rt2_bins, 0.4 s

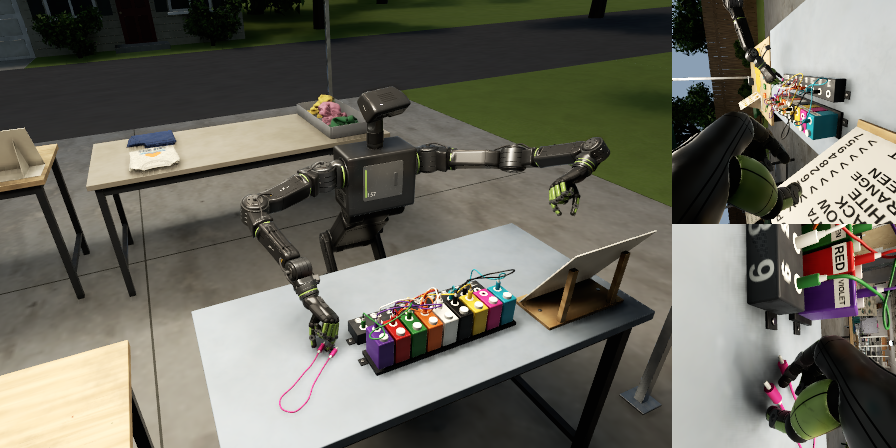R 605 -421 18, 41 -37 -83, 67 74 -1, 12, tips 15 28 124, 15 67 125, 7 43 74, -10 40 66, -21 39 60. L 602 376 274, 66 -29 -70, 40 92 0, 13, tips 15 -27 124, 16 -66 126, 7 -44 74, -10 -40 66, -21 -39 59. Base. Camera 1524 -659 935, -83 27 -49, 33 94 -4

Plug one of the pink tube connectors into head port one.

0 128 128 124 128 128 128 222 128 128 128 128 128 129 128 128 128 128 128 128 128 128 128 128 128 128 128 128 128 220 128 128 128 128 128 128 128 128 128 128 128 128 128 128 128 128 128 128
